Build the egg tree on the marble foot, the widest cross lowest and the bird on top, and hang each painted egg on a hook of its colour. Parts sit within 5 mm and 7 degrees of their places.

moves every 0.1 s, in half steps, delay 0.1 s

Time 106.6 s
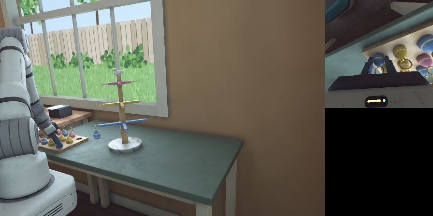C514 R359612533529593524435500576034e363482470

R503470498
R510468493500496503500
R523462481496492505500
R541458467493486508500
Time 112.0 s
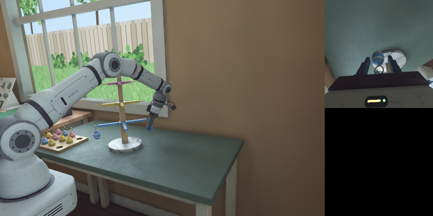C514 R478597544462593503493500400052e447508475

R510474500
R519454499
R524438495
R521426485502504499500
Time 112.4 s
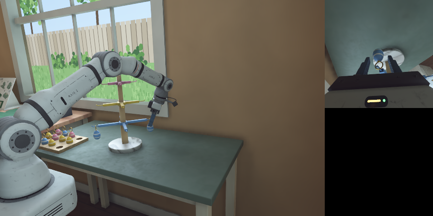C514 R481591544462593503493500400052e447507475

R510424473500510497500
R493418450498520494500
R477414432497530492500
R464416417497536490500
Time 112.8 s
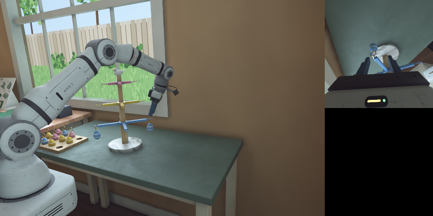C514 R482575537466594506483500402052e445496468

R453422413496538488500
R445430412494540489500
R439434411493540490500
R430438412493542490500
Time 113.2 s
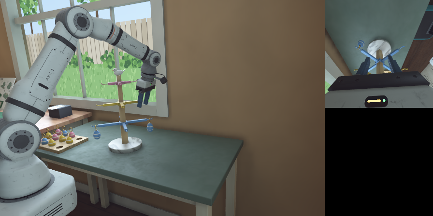C514 R472559518476596513455501410052e430472449

R422444418493542490500
R411450427491542492500
R403460440491540494500
R395472463492536496500
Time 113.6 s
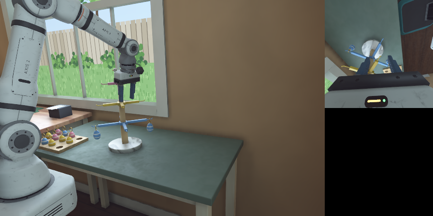C514 R456548502487598514430501428052e411458429

R389486485493532498500
R384500511496528498500
R381512531498522501500
R380522546500520503500
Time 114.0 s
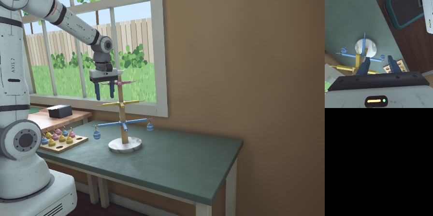C514 R432546499493599513416501446052e397454416

R386530557501518502500
R389534562502520503500
R392536565504522505500
R396542567505524504500
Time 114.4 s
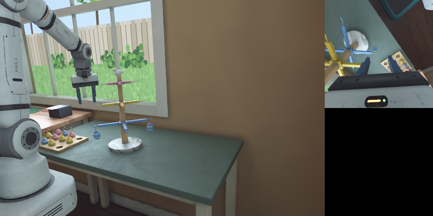C514 R409552510494599515409500459052e395454419

R399546572507526502500
R405550577507526502500
R409554582508526504500
R413560584510524503500
